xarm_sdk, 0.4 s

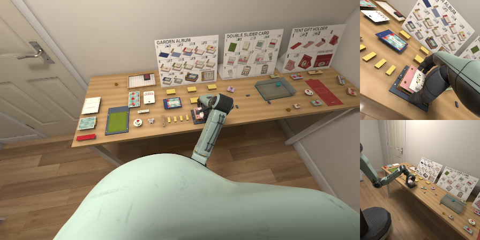R 508 -312 51, 2 -1 -100, 98 -17 2, 78, tips 19 7 149, 31 104 150, 7 105 150, -13 50 70. Base. Head -19 58. Camera 96 -23 720, 51 -18 -84, -33 -94 0
arm.set_servo_cartesian([508.4, -311.8, 51.1, 178.6, 0.1, 80.1])
arm.set_gripper_position(577)
arm.move_thumb(18.9, 6.9, 148.9)
arm.move_index(30.9, 104.0, 149.6)
arm.move_middle(7.5, 104.5, 149.9)
arm.move_ring(-13.3, 50.2, 70.5)
base.move(0.0, 0.0, 0.0)
head.move(-19.2, 57.6)

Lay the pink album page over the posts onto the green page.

arm.set_servo_cartesian([509.8, -313.3, 50.3, 178.6, 0.1, 80.1])
arm.set_gripper_position(470)
arm.move_thumb(18.8, 14.0, 149.3)
arm.move_index(30.6, 99.6, 149.6)
arm.move_middle(8.1, 101.1, 149.4)
arm.move_ring(-13.3, 49.4, 71.1)
